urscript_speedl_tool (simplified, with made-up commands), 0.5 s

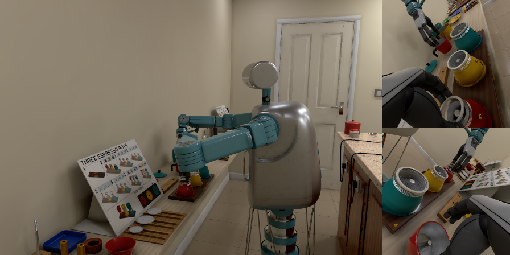R -52 447 1736, 0 100 0, -18 0 -98, 87, tips 15 -5 125, 24 98 126, 6 97 126. L -28 455 1397, -1 100 1, 30 2 -95, 46, tips 15 -16 125, 24 -78 126, 6 -77 126. Base. Camera 551, 0 16 99, 100 0 0

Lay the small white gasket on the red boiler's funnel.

right: speedl(in_tool([0.000, 0.000, 0.000, 0.00, 0.00, 0.00]), a=5)
right: rq_move(23)
right: set_thumb([0.000, 0.000, 0.000])
right: set_index([0.000, 0.000, 0.000])
right: set_middle([0.000, 0.000, 0.000])
left: speedl(in_tool([0.000, 0.000, 0.019, 0.00, 0.00, 0.00]), a=5)
left: rq_move(124)
left: set_thumb([0.000, 0.006, 0.000])
left: set_index([0.000, -0.006, 0.000])
left: set_middle([0.000, -0.007, 0.000])
set_base([0.000, 0.000, 0.000])
